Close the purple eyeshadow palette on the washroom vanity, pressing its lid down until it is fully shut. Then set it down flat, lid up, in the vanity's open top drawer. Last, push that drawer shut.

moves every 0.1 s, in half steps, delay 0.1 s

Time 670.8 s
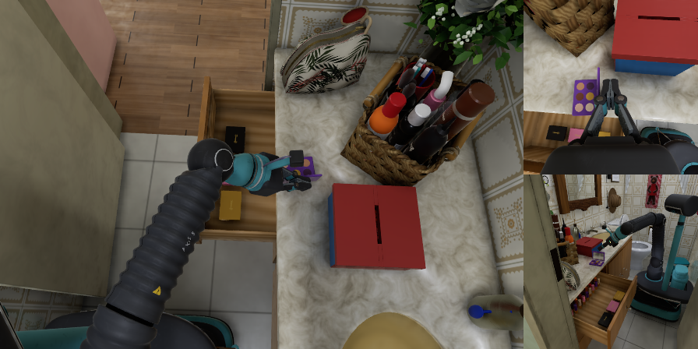C568 R531680316576564506508500400000e449644223

R497506540
R496504542
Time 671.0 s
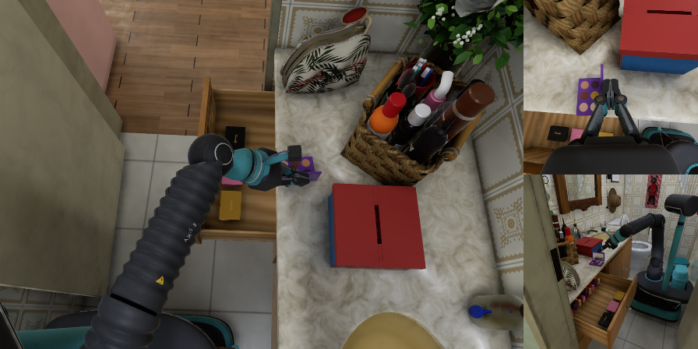C568 R531681320576564506508500400000e450645226

R496508542
R497516540
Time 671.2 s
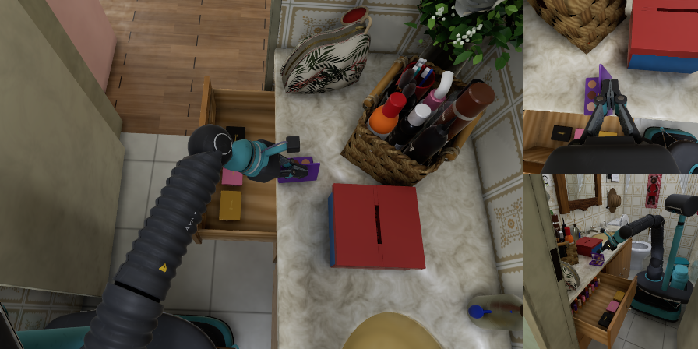C568 R530682325576565506508500400000e451646230

R498524536
R499530528
